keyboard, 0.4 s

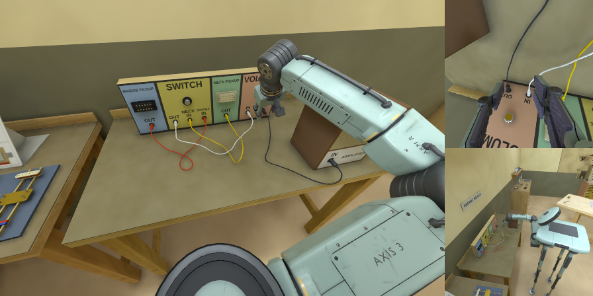R 164 328 527, 16 85 50, -94 28 -19, 50. Base. Head -2 45. Camera 479, 0 70 71, 100 0 0

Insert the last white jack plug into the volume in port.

esc
